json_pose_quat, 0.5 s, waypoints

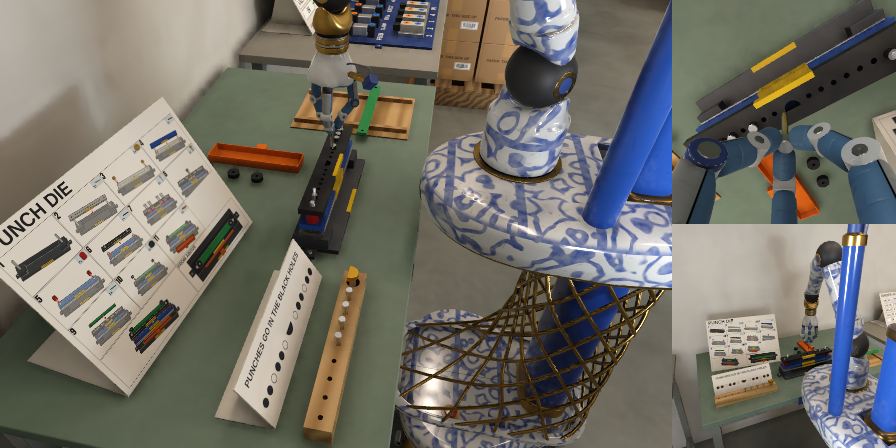R 416 -10 1012, 1 1 -100, 87 50 1, 6, tips 0 -11 146, 11 6 146, -8 5 146. Base. Camera 233 854 1530, 15 -73 -66, -98 -20 0
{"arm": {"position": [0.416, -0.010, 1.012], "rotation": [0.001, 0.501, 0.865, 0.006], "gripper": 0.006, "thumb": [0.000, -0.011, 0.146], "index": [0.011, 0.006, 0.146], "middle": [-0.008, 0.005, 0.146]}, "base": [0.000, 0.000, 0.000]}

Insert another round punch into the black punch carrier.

{"arm": {"position": [0.423, -0.044, 0.985], "rotation": [0.001, 0.502, 0.865, 0.004], "gripper": 0.000, "thumb": [0.000, 0.001, 0.140], "index": [-0.003, -0.002, 0.137], "middle": [0.005, -0.004, 0.137]}, "base": [0.000, 0.001, 0.000]}
